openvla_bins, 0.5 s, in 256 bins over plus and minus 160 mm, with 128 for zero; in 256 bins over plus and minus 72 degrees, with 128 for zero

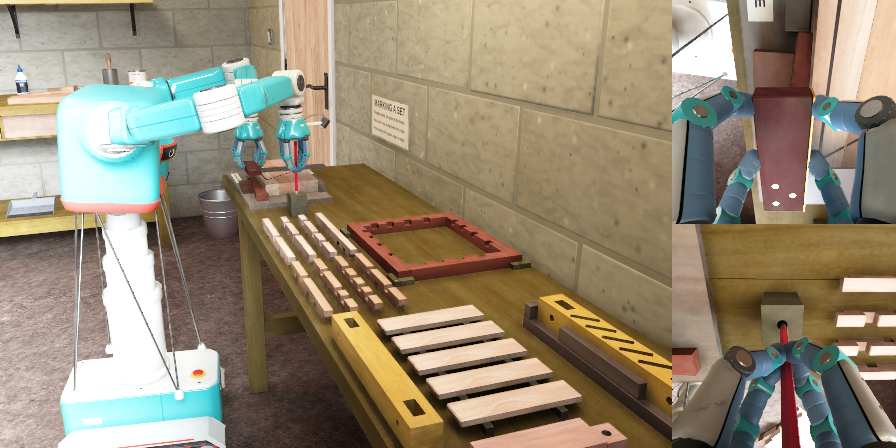R -103 -148 1666, 8 95 29, -45 29 -85, 0, tips 0 -5 123, 6 0 123, 0 9 123, -8 0 123. L -257 -181 1905, 0 95 33, 46 -29 84, 50, tips 0 32 122, 33 0 122, 0 -32 122, -32 0 122. Base. Camera 508, -2 -95 -31

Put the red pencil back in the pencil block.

128 158 138 128 128 128 0 129 128 128 128 128 128 128 128 128 127 128 128 128 128 128 128 128 128 72 128 128 128 128 128 128 129 128 128 128 128 128 128 128 128
